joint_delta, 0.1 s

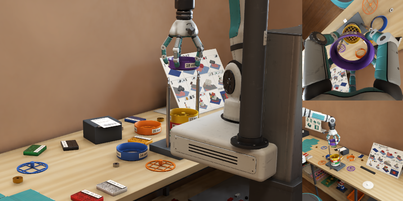R joints 30 8 104 1 68 -29, 473 -233 338, 0 1 -100, 100 -2 0, 106, tips 0 -63 147, 59 -20 147, 35 48 147, -35 48 147, -59 -19 147. Torso joints 653. Base. Camera -637 1180 646, 65 -72 -25, -74 -67 0

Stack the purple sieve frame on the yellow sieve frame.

R507529538496431494485t500510500i483506498m490486498r510486498l517506498 B500500500
